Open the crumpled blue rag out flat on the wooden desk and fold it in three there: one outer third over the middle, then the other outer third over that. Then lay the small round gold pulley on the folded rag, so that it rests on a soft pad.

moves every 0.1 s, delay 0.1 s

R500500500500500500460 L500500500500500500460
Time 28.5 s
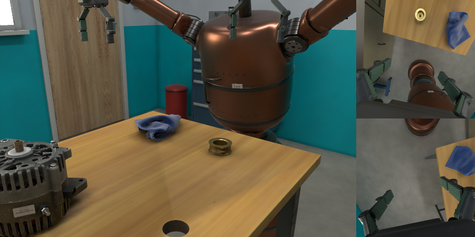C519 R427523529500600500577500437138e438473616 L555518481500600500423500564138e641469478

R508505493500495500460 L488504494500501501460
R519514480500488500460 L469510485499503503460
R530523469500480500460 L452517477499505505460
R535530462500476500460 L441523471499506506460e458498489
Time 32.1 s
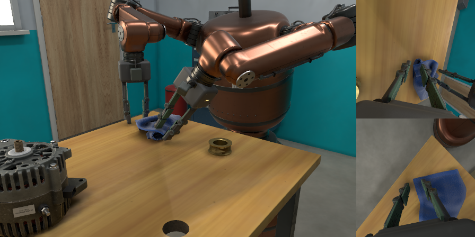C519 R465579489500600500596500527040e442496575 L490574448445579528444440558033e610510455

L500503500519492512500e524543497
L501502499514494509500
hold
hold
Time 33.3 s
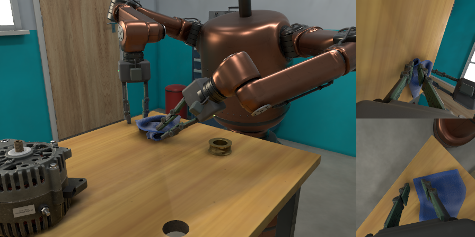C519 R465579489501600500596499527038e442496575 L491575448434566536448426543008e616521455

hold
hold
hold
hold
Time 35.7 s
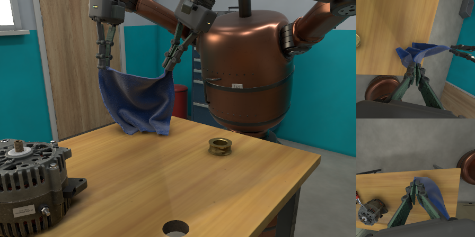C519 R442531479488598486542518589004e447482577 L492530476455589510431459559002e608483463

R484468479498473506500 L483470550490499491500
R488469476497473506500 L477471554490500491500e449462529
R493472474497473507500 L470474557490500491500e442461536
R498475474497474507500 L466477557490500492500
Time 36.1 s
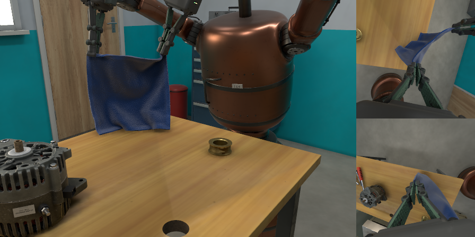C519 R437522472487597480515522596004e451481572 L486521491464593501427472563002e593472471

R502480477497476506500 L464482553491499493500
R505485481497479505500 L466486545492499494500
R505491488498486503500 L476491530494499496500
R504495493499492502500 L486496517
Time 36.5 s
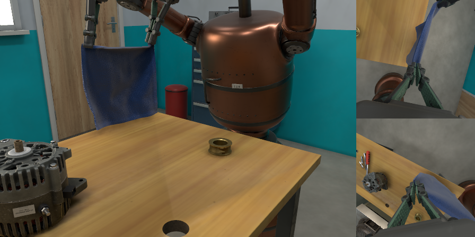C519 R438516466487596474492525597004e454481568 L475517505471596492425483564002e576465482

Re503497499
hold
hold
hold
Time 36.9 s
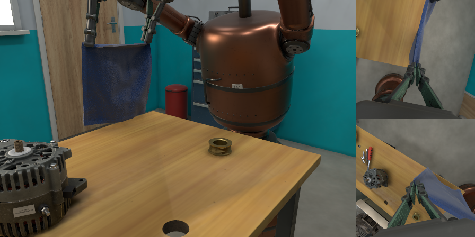C519 R439516465487596474489525596004e455481568 L474516507472595491425484564002e574464484

hold
hold
hold
hold
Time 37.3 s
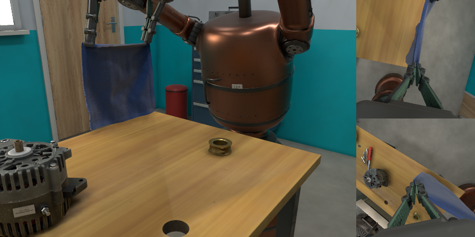C519 R439516465487596474489525596004e455480568 L474516507472595491425484564002e574464484

hold
hold
hold
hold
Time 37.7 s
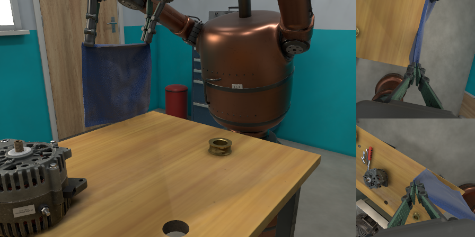C519 R439516465487596474489525596004e455480568 L474516507472595491425484564002e574464484

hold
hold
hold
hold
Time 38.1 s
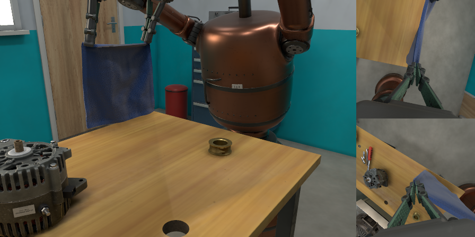C519 R439516465487596474489525596004e455480568 L474516507472595491425484564002e574464484

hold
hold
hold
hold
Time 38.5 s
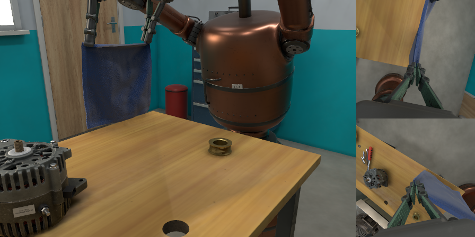C519 R439516465487596474489525596004e455480568 L474516507472595491425484564002e574464484

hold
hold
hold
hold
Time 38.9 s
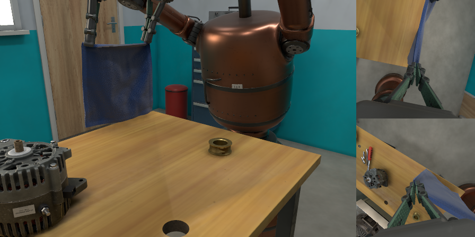C519 R439516465487596474489525596004e455480568 L474516507472595491425484564002e574464484

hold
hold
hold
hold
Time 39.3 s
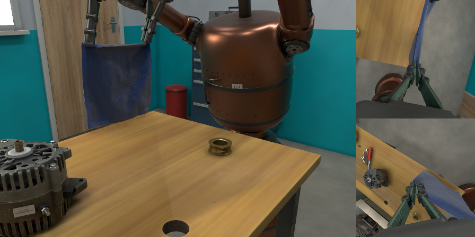C519 R439516465487596474489525596004e455480568 L474516507472595491425484564002e574464484

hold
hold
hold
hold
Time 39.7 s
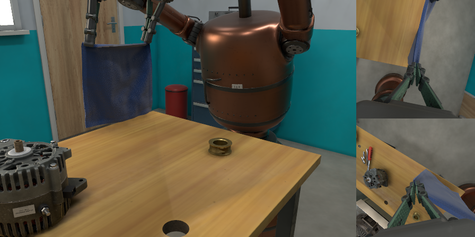C519 R439516465487596474489525596004e455480568 L474516507472595491425484564002e574464484

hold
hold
R506516496500497502500 L506516496499500500500
R512533490500493504500 L513532490498500500500e512506488
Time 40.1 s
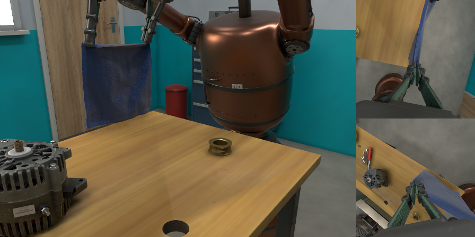C519 R439516465487596474488525596004e455481568 L474517507472595491425484564002e574464484

R521548483500489506500 L521547483496500500500
R527553477501487508500 L527552478495500500500
R532552474501485508500 L532551476494499501500
R535550472501485509500e508519481 L535550474494499501500
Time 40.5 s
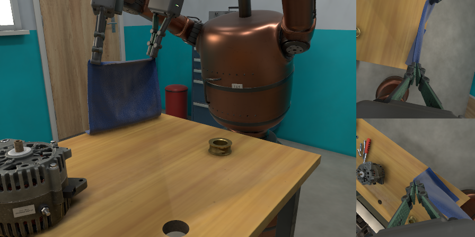C519 R446531460483595473475522594004e454487565 L481532501471595486425487564002e581467478

R538549471501484509500e512518477 L537548472494499501500
R539548470500484509500e514518476 L538548470494499500500
R539547469500484509500 L539547470494499500500
R539547469500484509500 L539546470494499500500
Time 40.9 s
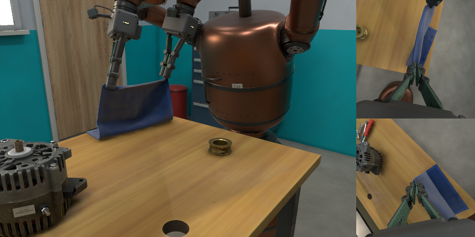C519 R457546451479593471458518589004e458492558 L492546492470593479424490564002e591471472

R539547469501484509500 L539546470494499500500e531514485
R540547468501484509500 L539546469493499500500e530513487
R540546468501484510500 L539546469493499500500e529512489
R540545468501484510500 L540545469493499500500
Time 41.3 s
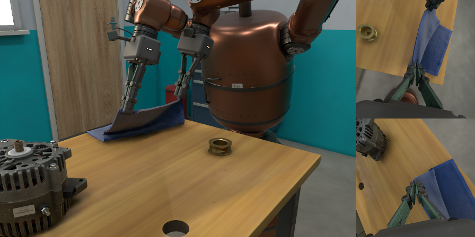C519 R468559442476592469445513582004e463498552 L502559484470592474424493564002e598474469

R540543468501483510500 L540543469493499500500
R540540468501482510500e538524473 L540540469493499500500
R537535470501483510500 L537535471493499500500
R533528474500485509500 L532528475494499500500
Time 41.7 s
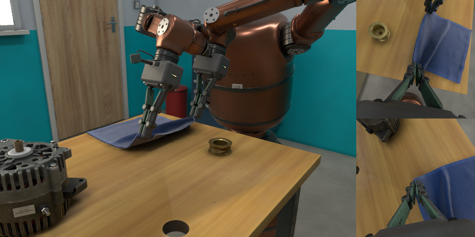C519 R481574431471589465429504570004e477508541 L516573473470589466423498564002e609480465

R523517483500490506500 L522518483
hold
hold
hold
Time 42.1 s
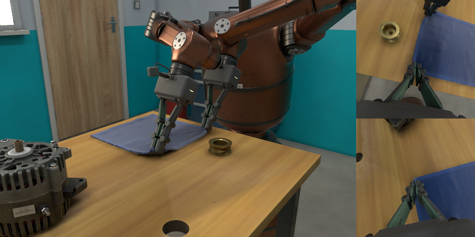C519 R487578427470588463423500564004e483511538 L521578469470588463423500563002e614482464

R500500500
hold
R500500500500500500536 L501500500500500500537
hold
hold
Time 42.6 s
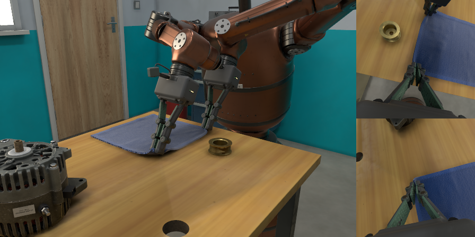C519 R487578427470588463423500564009e483511538 L522578469470588463422500563006e614482464

hold
hold
hold
hold
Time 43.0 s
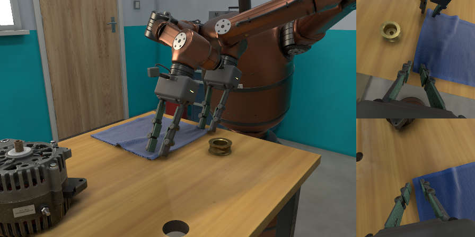C519 R487578427470588463423500564040e483511538 L522578469470588463423500563036e614482464

hold
R501498499 L501499501
R504493491497499501500 L509494499
R506486482495498501500 L518487498
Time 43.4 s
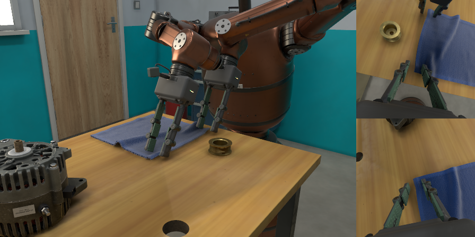C519 R487578426470588463423501563040e484511538 L522578469470588463423500563040e615482464

R504476478497499501500 L522476500
R501469481501500500500 L520469503e531488509
R498473488503501500500 L513474505
L506483504
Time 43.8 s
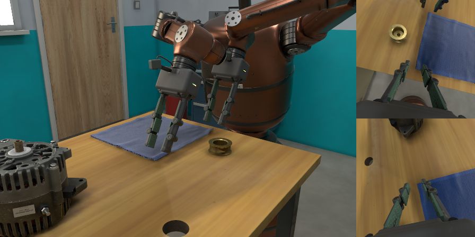C519 R488570420470587462422501563040e493511535 L528570469469588463423500563040e624480466

hold
hold
R500499500500500500500
hold
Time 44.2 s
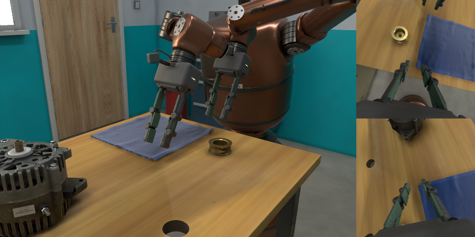C519 R488569420470588463423500563040e496511534 L529569470470588463423500563040e625479467

hold
hold
R501512506 L490513494
R501524511499499500500 L480525488
R501533513 L477533485
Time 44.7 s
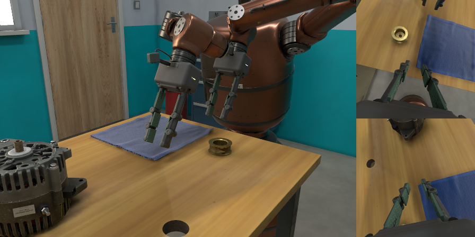C519 R488570420470588463423500563040e494512534 L528570469470588463423500563040e622480466

R500532511500499500500e478506506 L479532488
R501522508501500500500 L488522493
R502511504
hold
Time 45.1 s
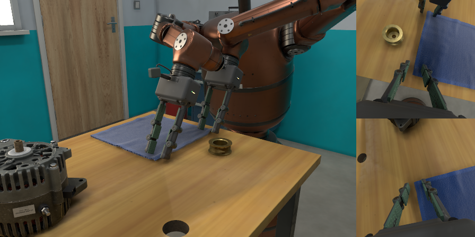C519 R488578423470587462422500563040e488513536 L522578465470588463422500563040e616483464

hold
hold
L501504499
R500503500500500499460 L501504499499499499460
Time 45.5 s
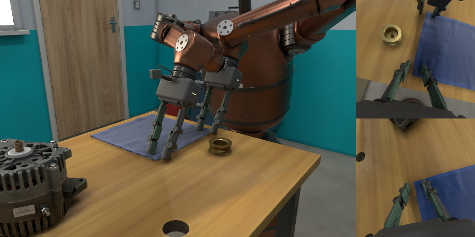C519 R488579424469587463422500563040e489513536 L521579466469588463423499563039e616483463

hold
hold
hold
hold
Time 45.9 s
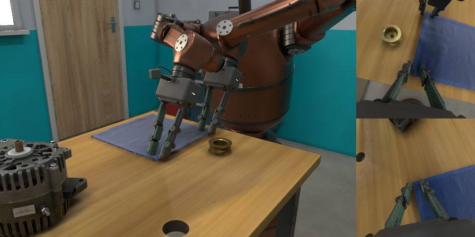C519 R488579424469588463422500563021e488513536 L521579466469588463422499563018e615483463

L502503499500500499500
hold
hold
hold
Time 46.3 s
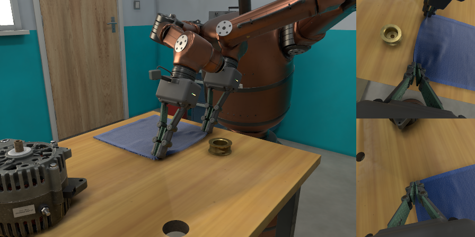C519 R488579424470588462422500563004e488513536 L521579465469588463422500563003e615483463

hold
R499500501 L501501500
R496490503 L498491502
R491479506499499500500 L493480506
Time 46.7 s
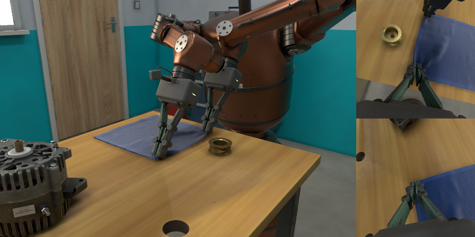C519 R488579424470588462422500563003e488513536 L521579465469588463422499563003e615483463

R484470512499500499500 L485471512499500498500
R477466518498500497500 L477467519498500497500e472479510
R471471524498500496500 L471471525496500496500
R466478528497500495500 L466478528495500495500
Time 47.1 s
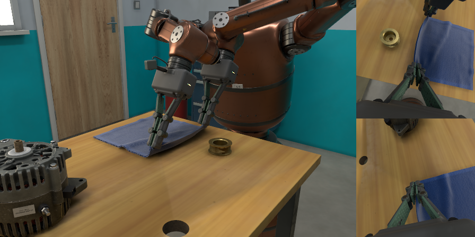C519 R485572426470587461422501563003e482509539 L518572468471588462422501563003e612480465

R463489531496500493500e443487537 L463489531494500494500
R462499532494500492500e441494541 L462498532494500493500
R465509531494500491500e446500540 L464508530493500493500
R469517527494500492500 L468516527494500493500
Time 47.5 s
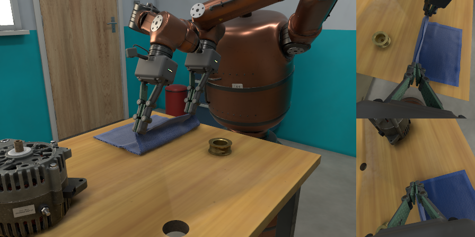C519 R472568436476587457422510562003e461504552 L506568477477587457422510562003e589475470

R476523521495500493500 L476523522495501494500
R483526515496500495500 L483527516496501495500
R490521509 L490522509
R495512505
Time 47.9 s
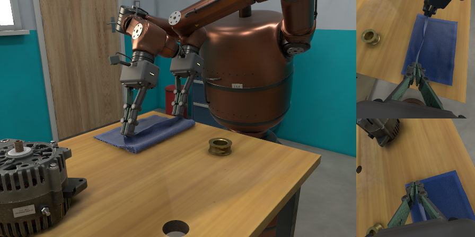C519 R465573442482586453423518562003e452507559 L498573483482586453423518562003e576476474

hold
hold
hold
R500501500500500499500
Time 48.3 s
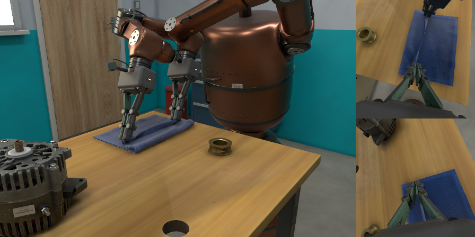C519 R464576443483586452424519561003e450509560 L497576484483586452424520562003e572478475

hold
hold
R500500500500500500537 L501500501500500500537
hold
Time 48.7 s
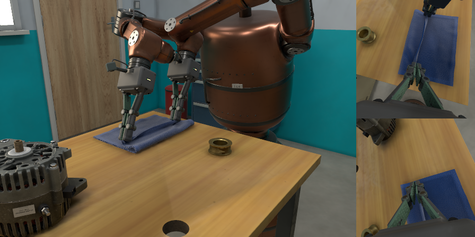C519 R464577443484586452424520561004e450509560 L497576484483586452424520562003e572478475

hold
L500500500
hold
hold
